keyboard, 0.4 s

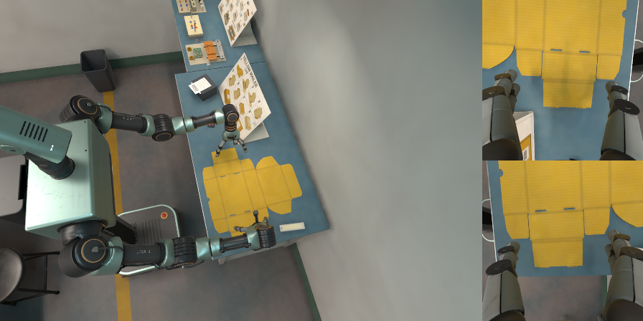R 152 1252 246, -13 92 37, 97 4 25, 126, tips 0 -75 146, 12 74 147, -12 74 147. L 52 1252 623, 7 92 -39, -96 -3 -26, 126, tips 0 75 145, 12 -74 147, -12 -74 147. Base. Camera 2167, 7 91 42, 100 -8 0

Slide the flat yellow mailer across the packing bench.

R> f35 L> f36
